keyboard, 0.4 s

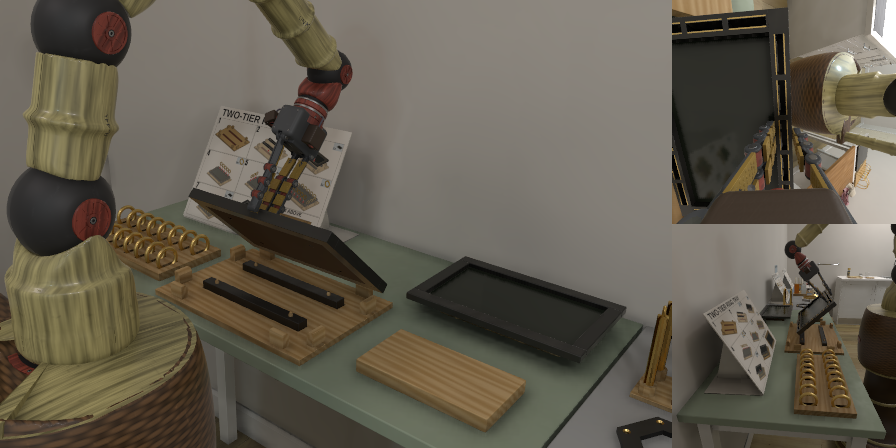R -120 423 1137, -40 76 -50, -49 -65 -58, 26. Base. Camera 635, 1 37 93, 100 -2 0

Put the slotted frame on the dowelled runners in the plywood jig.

> a26 w25 x26
